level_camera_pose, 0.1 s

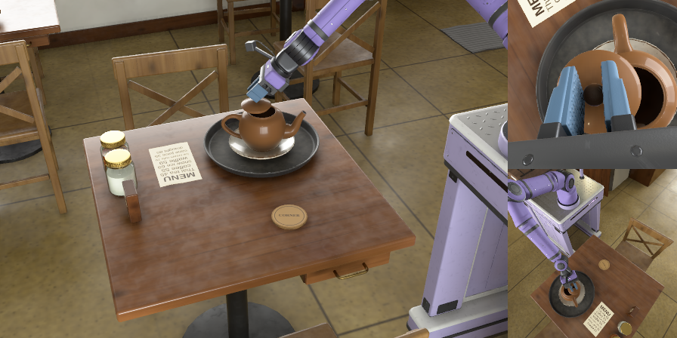R -15 845 1519, -67 74 4, 7 0 100, 19. Camera 1798, -1 59 81, 100 2 0
R496711630433574504507500600019

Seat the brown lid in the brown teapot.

R504712636433574507510500599000
